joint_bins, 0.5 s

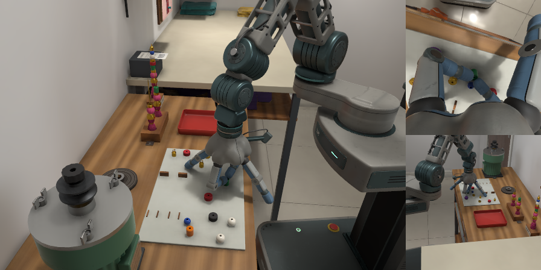R joints 50 -87 33 115 0 32 -14, 448 91 6, 0 0 -100, 63 78 0, 7, tips 0 -13 127, 119 0 142, 0 13 126, -119 0 142. Torso joints 521. Base. Camera 571 719 555, -8 -84 -53, -100 9 1

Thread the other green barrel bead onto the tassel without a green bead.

128 128 119 129 128 136 128 6 128 128 128 121 128 133 128 128 128 133 128 131 128 128 128 128
